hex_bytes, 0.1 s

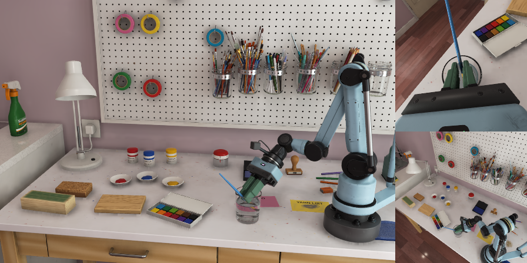R 147 573 1106, -62 64 -44, -58 0 82, 14. Camera 1455, 0 31 95, 100 0 0

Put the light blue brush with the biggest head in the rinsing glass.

8127FC7CC800800800D9A
